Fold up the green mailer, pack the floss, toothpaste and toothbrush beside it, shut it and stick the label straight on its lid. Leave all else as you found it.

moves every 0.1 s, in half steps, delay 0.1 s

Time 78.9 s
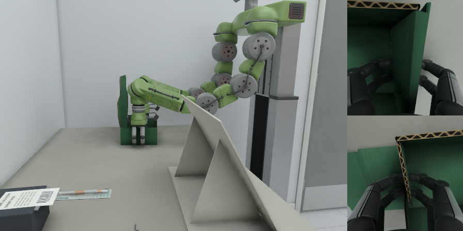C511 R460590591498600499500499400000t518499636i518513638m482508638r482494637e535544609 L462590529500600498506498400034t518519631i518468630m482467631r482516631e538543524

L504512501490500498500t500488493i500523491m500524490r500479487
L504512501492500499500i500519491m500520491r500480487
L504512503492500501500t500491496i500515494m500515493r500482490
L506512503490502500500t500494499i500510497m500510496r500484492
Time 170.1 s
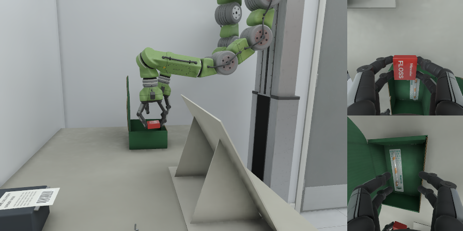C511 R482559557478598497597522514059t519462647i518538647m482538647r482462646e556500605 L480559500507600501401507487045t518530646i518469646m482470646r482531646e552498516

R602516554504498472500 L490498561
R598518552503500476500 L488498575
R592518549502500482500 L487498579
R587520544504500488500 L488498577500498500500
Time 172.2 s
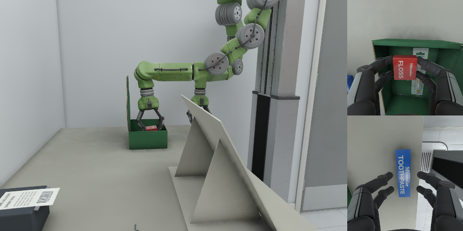C511 R536578582500600501599500517051t519467647i518534647m482534646r482466646e591503635 L476572528512599501402512487045t518530646i518469646m482470646r482531646e545498525

R502532500t500505500i500495500m500495500r500505500 L506528501501500496500
R502518500t500505500i500495500m500495500r500505500 L508530501
R502508500t500505500i500495500m500495500r500505500 L506528501
Rt500505500i500495500m500495500r500505500 L504526501
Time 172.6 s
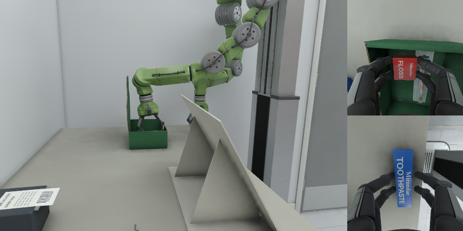C511 R536585582500600501599500517038t519474647i518527647m482527646r482472646e590505634 L478580529516599502402516487045t518530646i518469646m482470646r482531646e542498525

Rt500505500i500495500m500495500r500505500 L502520500
R502500500t500500499i500499500m500499500r500505500 L502516500
Rt500503499i500495499m500496499r500504499 L504512499
Rt500507498i500490497m500491498r500508498 L502508500
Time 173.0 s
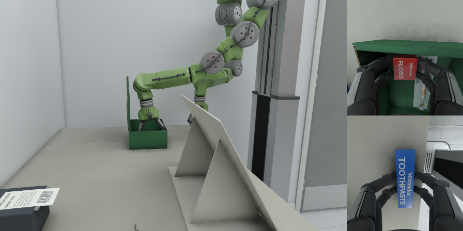C511 R536585582500600501599500517033t519476647i518526647m482525647r482475647e590505634 L478584529516599502402516487045t518530646i518469646m482470646r482531646e541498525

Rt500511497i500485495m500486496r500513496 L502506500
Rt500510497
hold
hold
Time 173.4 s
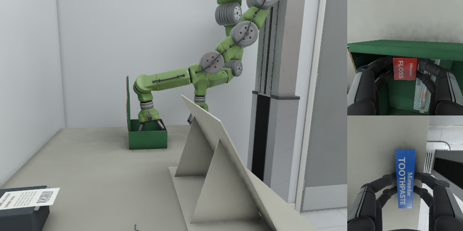C511 R536586582500600500599500517031t519477646i518524646m482523646r482477646e590505634 L478585529516599502402516487045t518530646i518469646m482470646r482531646e541498525

hold
hold
hold
R500500498
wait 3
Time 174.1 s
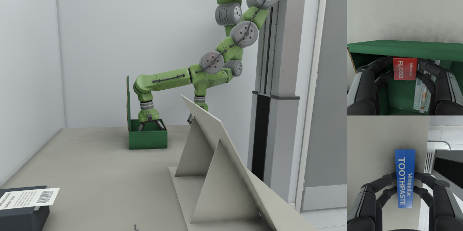C511 R536586582500600500599500517030t519477646i518524646m482523646r482477646e590505634 L478585529516599502402516487045t518530646i518469646m482470646r482531646e541498525

R502490500 L502500500t500495499i500507499m500507499r500494499
R502478500 Lt500501500i500501500m500501500r500499500
R502464500 L502500500i500499500m500499500r500501500
R500454498 Lt500502500i500498500m500499500r500502500
R495448495 L500496500t500502500i500498500m500498500r500502500
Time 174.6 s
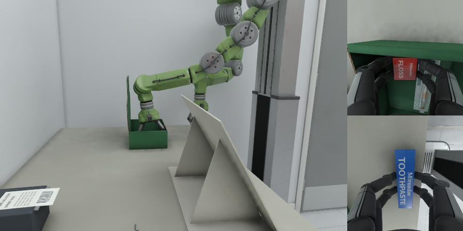C511 R536581582500600500599500517031t519477646i518524646m482523646r482477646e591503635 L478585529516599502402516487048t518532647i518468647m482468647r482532646e541498525

R481448489 L498488500t500503500i500498500m500498500r500503500
R464456483 L494466499t500505500i500495500m500495500r500506500
R447464475 L492446499i500496500r500504500
R438468469500502500500 L492420497
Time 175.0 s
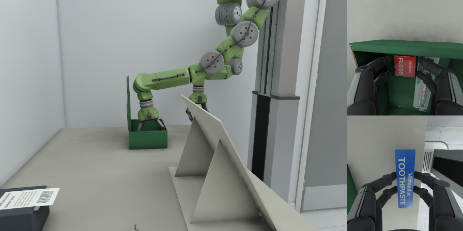C511 R531571579500600500599500517031t519477646i518524646m482523646r482477646e586503630 L477581529515599502402516487056t518536647i518464647m482465647r482536646e542497525

R432468465 L499404496
R430468464 L508398487499500506500
R428470466 L518402474498500512500
R428474466502502500500 L530416454497500522500
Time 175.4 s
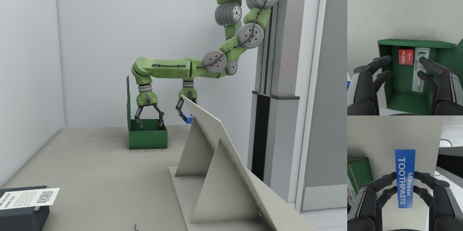C511 R518566573500600500599500516031t519477646i518524646m482523646r482477646e578503622 L476564527513599502402513487059t518537647i518463647m482463647r482537646e545497525

R424476466 L541426435496500530500
R420480465500502498500 L549436424495500534500
R418486465 L546440426495500534500
R416490464500502498500 L536454442495500526500
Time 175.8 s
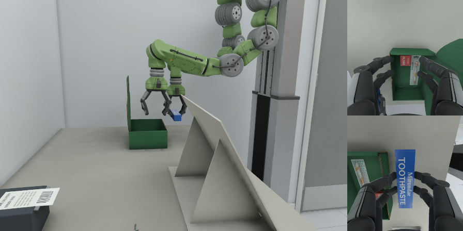C511 R502561566502600501599498515031t519477646i518524646m482523646r482477646e563501611 L483549515493600500401493486059t518537647i518463647m482463647r482537646e563501521

R416492466500502498500 L523470463496500516500
R413492468500502498500 L510486483497502508500
R417496469500500498500 L505496495
R433502473498500498500
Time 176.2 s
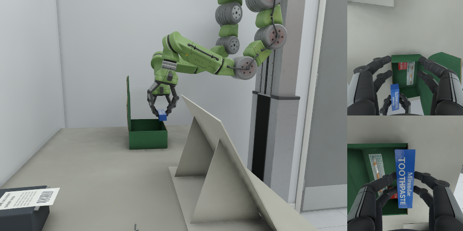C511 R482560558505600502599495514031t519477646i518524646m482523646r482477646e542494598 L488541506479598497403479487059t518537647i518463647m482463647r482537646e573503521

R452512481
R473534488
R489554494
R498566500
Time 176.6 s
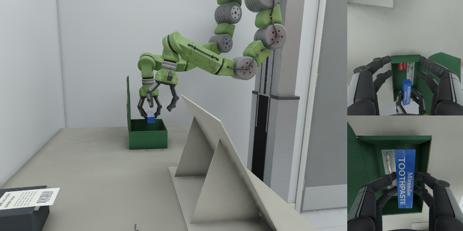C511 R473565554506600501599494514031t519477646i518524646m482523646r482477646e534491594 L488542506479598497403479487059t518537647i518463647m482463647r482537646e574503521

R502570502
R504570503500500500500
R504562501
R504544501
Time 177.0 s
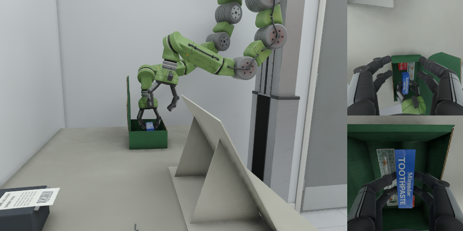C511 R472579554507600502599493514031t519477646i518524646m482523646r482477646e530491591 L488542506479598497403479487059t518537647i518463647m482463647r482537646e574503521

R504528503
R504512503
R504502503
hold
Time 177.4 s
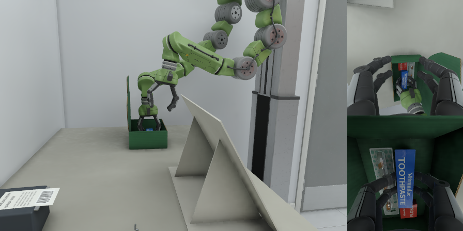C511 R473585554506600502599493514031t519477646i518524646m482523646r482477646e529491591 L488542506480598497403479487059t518537647i518463647m482463647r482537646e574503521

hold
hold
hold
hold
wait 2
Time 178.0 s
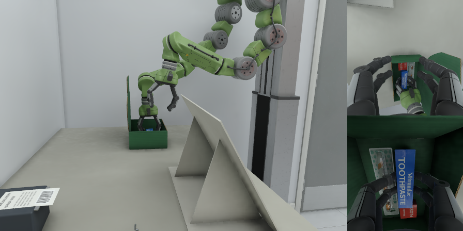C511 R473585554506600501599494514031t519477646i518524646m482523646r482477646e529491591 L488542506480598497403479487059t518537647i518463647m482463647r482537646e574503521

R501498504t500504499i500493498m500493498r500506498
Rt500499500i500499500m500499500r500501500
Ri500501500m500501500r500499500
Rt500499500i500502500m500502500r500499500
Rt500498500i500502500m500502500r500498500
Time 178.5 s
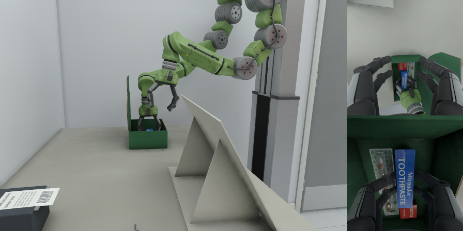C511 R473585554506600501599494514034t519476647i518526647m482525647r482475647e529491591 L488542506480598497403479487059t518537647i518463647m482463647r482537646e574503521

Rt500497500i500502500m500503500r500497500
Rt500494500i500505500m500505500r500495500
Ri500504500
hold
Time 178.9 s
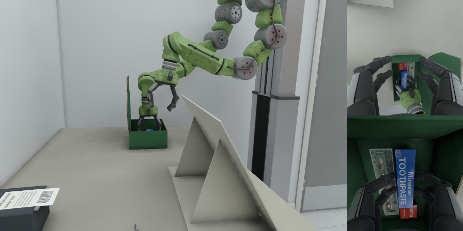C511 R473584554506600501599494514042t519471647i518529647m482529647r482471647e529491591 L488542506480598497403479487059t518537647i518463647m482463647r482537646e574503521

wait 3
R502496502
R502492502
R500474502
R498446502
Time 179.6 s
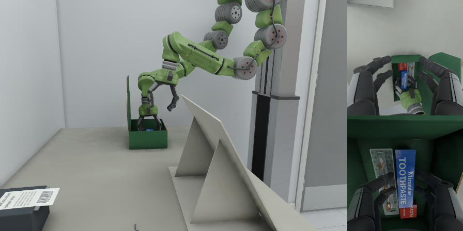C511 R473584554506600501599494514046t519469647i518531647m482531647r482470647e529491591 L488542506480598497403479487059t518537647i518463647m482463647r482537646e574503521

R498416502500502500500
R501396506500504500500
R504388519498516498500
R509394542497534496500
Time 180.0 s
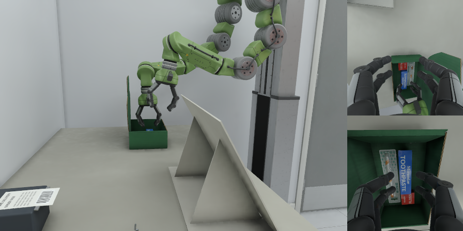C511 R472566555505600501599495511046t519469647i518531647m482531647r482469647e534491595 L488542506480598497403479487059t518537647i518463647m482463647r482537646e574503521

R511416552497540494500
R510446544497534494500
R504472527499522496500
R502488512
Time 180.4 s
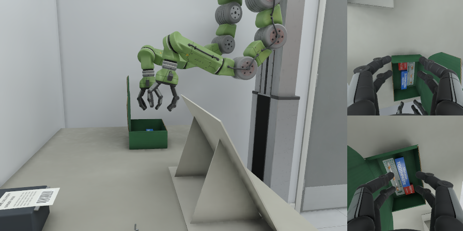C511 R474552563508600497599492490046t519469647i518531647m482531647r482469647e537491600 L488542506479598497403479487059t518537647i518463647m482463647r482537646e574503521

R502496502500502498500
hold
hold
Lt500502501i500498501m500498501r500502501
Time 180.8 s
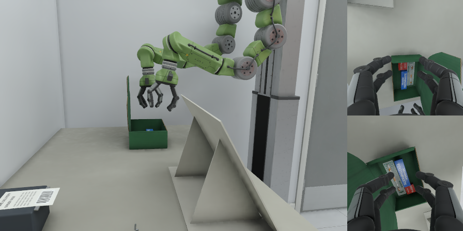C511 R474550564509600496598491485046t519469647i518531647m482531647r482469647e537491601 L488542506480598497403479487059t518537647i518463647m482463647r482537646e573503521

Lt500511502i500489502m500489502r500511502
Lt500523502i500477502m500476502r500524502
Lt500528500i500472500m500472500r500530500
Lt500525498i500474498m500474498r500526498
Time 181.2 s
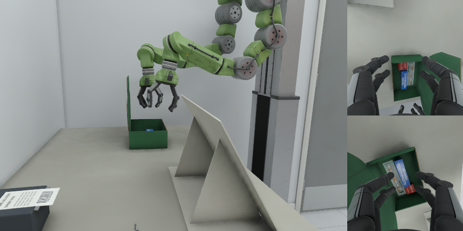C511 R474550564509600496598490485046t519469647i518531647m482531647r482469647e537491601 L488542506479598497403479487091t518554649i518447649m482447649r482553649e574503521

Lt500514498m500484497
Lt500507498
Li500498499
hold
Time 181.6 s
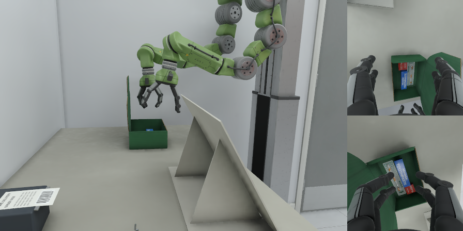C511 R474550564509600496598490485046t519469647i518531647m482531647r482469647e537491601 L488542506480598497403479487126t518573647i518426647m482426647r482573647e574503521

hold
Rt500498501i500502501m500502501r500497501
Rt500487503i500512503m500512503r500487503
Rt500473503i500528503m500528503r500472503
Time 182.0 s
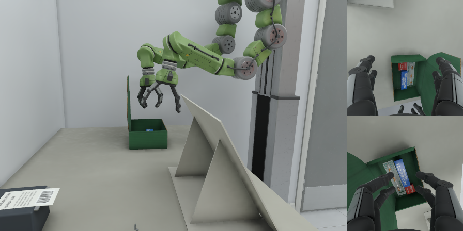C511 R474550564509600496598490485053t519465648i518534648m482534648r482466648e537491601 L488542506480598497403479487126t518574646i518426647m482426646r482574647e574503521

Rt500466500i500536499m500536499r500467500
Rt500470497i500531497m500531497r500469497
Rt500484497
Rt500492498m500508498
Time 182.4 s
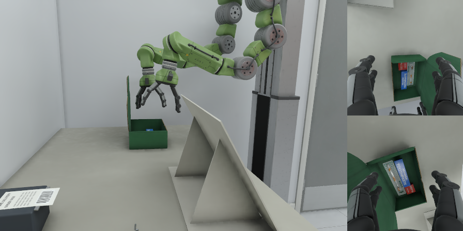C511 R474550564509600496598490485124t519430648i518570648m482570648r482431648e537491601 L488542506480598497403479487126t518574646i518426647m482426646r482574647e574503521

Ri500502499
Rt500499499
R500490512500508498500t500511500i500495500m500495500r500505500 L499494506t500493501i500506500m500506500r500495500
R496476532498522498500t500513500i500489500m500489500r500511500 L498484518499500504500t500487501i500511500m500512500r500489500
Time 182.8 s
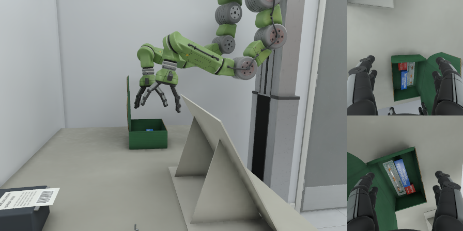C511 R474550564509599496598490484126t519429647i518572647m482573647r482427647e537491601 L488542507480598497403479487126t518573646i518428647m482427647r482572647e573503521

R492466547497534496500t500512500i500489500m500489500r500511500 L497476526499500506500t500487500i500512500m500512500r500489500
R491462551495536495500t500507499i500490499m500490499r500510499 L498474530499498506500t500491500i500511500m500511500r500490500
R491460551495536495500t500505499i500490499m500490499r500510499 L496472530499500506500t500495500i500511500m500511500r500489500
R489460551497538496500t500504500i500489500m500489500r500510500 L496472528499500506500t500496500i500511500m500511500r500489500
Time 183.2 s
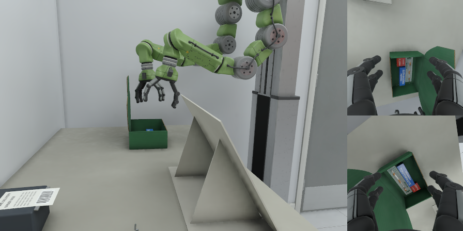C511 R472543573510599491592487464102t519441646i518559647m482560647r482440647e537490605 L487537511476597497404476487102t518559647i518441647m482441647r482560647e574503522

R489462551497538494500t500505500i500488500m500488500r500511500 L496474528499500506500t500495500i500511500m500511500r500490500
R489462549497536494500t500506501i500488498m500488498r500512499 L496474528499500506500t500494499i500511497m500511497r500489499
R487464549497536494500t500508500i500488494m500488494r500511496 L496474528501500506500t500492499i500511493m500512493r500489495
R484464546497536496500t500508500i500487488m500487488r500512490 L496474528501500506500t500492500i500512488m500513488r500489491
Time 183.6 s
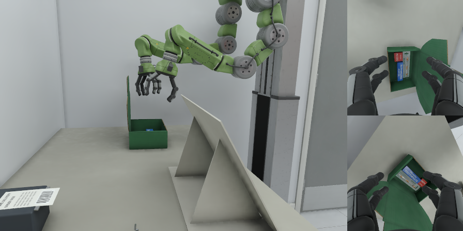C511 R469536583511598485579482441081t519448647i518545646m482545646r482454646e536488610 L485532517472596496405472487081t518552647i518455645m482455645r482546646e574502523

R480464546497538496500t500508498i500488486m500488486r500513485 L496474528499500506500t500491498i500512487m500512487r500488485
R476462545497538496500t500508494i500495492m500494492r500510488 L496474528t500491494i500504493m500504493r500490488
R472464545497536494500t500509491i500497495m500497495r500503493 L496474528499500504500t500491491i500504495m500503495r500496493
R466466542497534496500t500510488i500498498m500498498r500502498 L494474527499500506500t500491488m500502498r500498498
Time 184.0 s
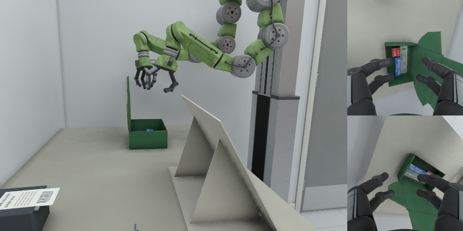C511 R464528592510597480559478423057t518459643i518532632m482532632r482469632e533486615 L484527523469595496406469487057t518541643i518467633m482468633r482531632e573501524

R464470540497534496500t500511494i500497498m500497498r500502499 L494474527499500506500t500490494i500504498m500503498r500498499
R461472535499532496500t500508500i500488496m500489496r500512496 L496474528499500506500t500492500i500512496m500511496r500488496
R459474533499530496500t500498501i500499500m500499500r500501500 L497474526499500506500t500502501i500501500m500501500r500499500
R458474531498528498500t500499495i500502501m500502501r500498501 L497474526501500506500t500501496m500498501
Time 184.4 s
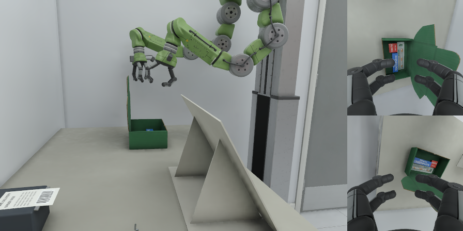C511 R456522600508597476539474411038t519471636i518525629m482525629r482475629e527482618 L483522529465593495407464487039t518530636i518475629m482474629r482525629e572500525

R458474531496528497500t500500494r500494502 L497474526501500506500t500499495
R458474529496530497500t500502497 L498476528499500506500t500497496
R464478525498526498500t500501499 L499478524499500506500m500499500
R476484517498518500500 L498484516t500500499i500499500
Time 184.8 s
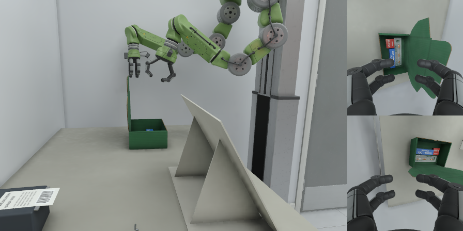C511 R446517606505596472517471406043t518470631i518529631m482529631r482470631e517477623 L481516535460592494409460487043t518530631i518471631m482470631r482529631e571499527

R488490511500510500500 L501490508
R497494504
hold
hold
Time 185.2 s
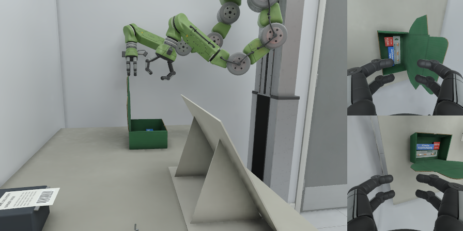C511 R444516608504596471512471405043t518470631i518529631m482529631r482470631e516476623 L481515536460591495409460487044t518530630i518470631m482470631r482529631e571499527

R502498498
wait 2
L502500498
hold
L502498498
hold
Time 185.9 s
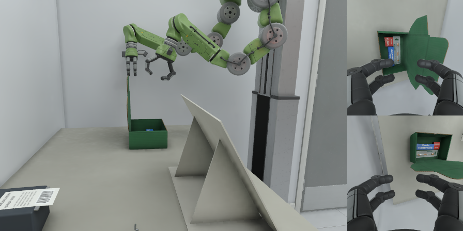C511 R444516608504596471513471405043t518470631i518529631m482529631r482470631e516476623 L481515536460591495409460487044t518530630i518470631m482470631r482529631e571499527

hold
R504504499 L502506500
R504514499e500502502 L502516500e502510500
R502524498e500506502 L502524498e504514501
R502518500e498508502 L502518498e502512500
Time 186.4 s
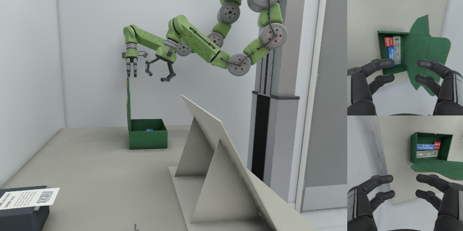C511 R444518608504596471513471405043t518470631i518529631m482529631r482470631e516477623 L481517536460592495409460487044t518530630i518470631m482470631r482529631e571500527

R502510500e498510502 L502510498e500510500
R502504500e498508502 L502506500e498508502
R504506501e496508501 L504508501e498510502
R504506499e496508501 L504508501e498510502
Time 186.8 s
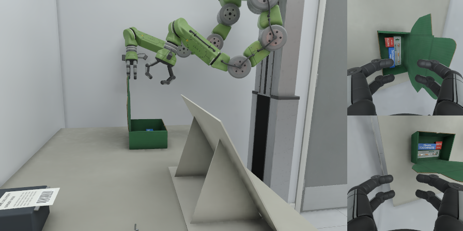C511 R444521608504596471513471405043t518470631i518529631m482529631r482470631e516479623 L481520536460591495409460487044t518530630i518470631m482470631r482529631e572502527

R504508499e496508501 L502508498e498510502
R502508498e496508501 L502508498e498510502
R502510500e496510501 L502508498e498510502
R502510500e496510501 L502510498e498510502
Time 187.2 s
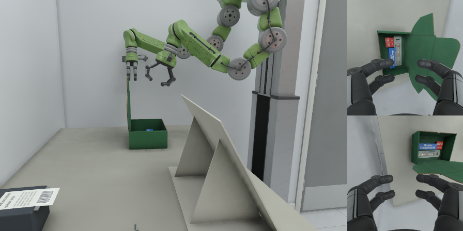C511 R444523608504596471513471405043t518470631i518529631m482529631r482470631e517481623 L481522536460591495409460487044t518530630i518470631m482470631r482529631e572504527

R502508500e498510502 L502510500e498510502
R504508499e498510502 L502510500e498512502
R504510499e498510502 L502510500e498512502
R504508499e496508501 L502508498e498510502
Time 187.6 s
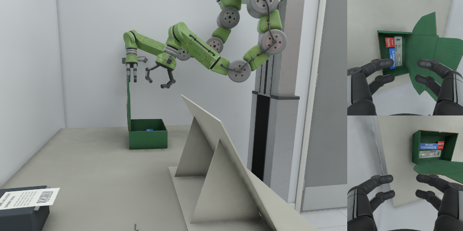C511 R444525608504596471513471405043t518470631i518529631m482529631r482470631e517483623 L481524536460591495409460487044t518530630i518470631m482470631r482529631e571506527

R502506500e496506501 L502506498e498508502
R502506500e496508501 L502508498e498508502
R502508498e496508501 L502508500e498510502
R502508498e496510501 L502510500e498510502
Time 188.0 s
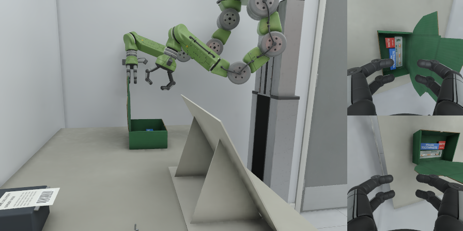C511 R444527608504596471513471405043t518470631i518529631m482529631r482470631e516485623 L481527535460591495409460487044t518530630i518470631m482470631r482529631e571509527

R502510498e498510502 L502510500e498512502
R504508501e498510502 L504510499e498512502
R504508501e498510502 L502508498e498510502
R502508500e496508501 L502508498e498508502
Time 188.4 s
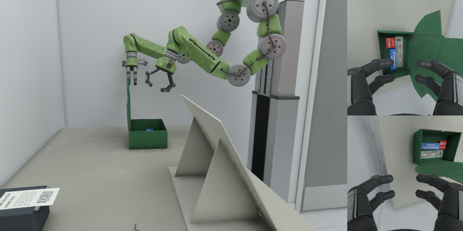C511 R444529608504596471513471405043t518470631i518529631m482529631r482470631e517488623 L481529536460591495409460487044t518530630i518470631m482470631r482529631e571511527

R502508498e496508501 L502508500e498508502
R502508498e498508502 L502508500e498510502
R504508499e498508502 L502508498e498510502
R504506501e498508502 L502506498e498510502
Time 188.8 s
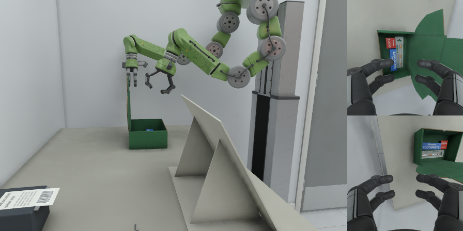C511 R444531608504596471513471405043t518470631i518529631m482529631r482470631e516489623 L481530536460591495409460487044t518530630i518470631m482470631r482529631e571512527

R502508500e496508501 L502510498e498510502
R502508500e496510501 L504510501e498510502
R502510498e496510501 L504512501e500510502
R502508498e498508502 L502508500e498510502
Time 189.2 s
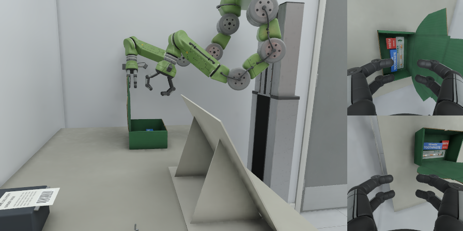C511 R444533608504596471513471405043t518470631i518529631m482529631r482470631e516491623 L481532536460591495409460487044t518530630i518470631m482470631r482529631e571515527

R504508499e498508502 L502508498e498510502
R504506499e498508502 L502506498e496508501
R502504500e496508501 L502506498e498508502
R502508500e496508501 L502508500e498510502
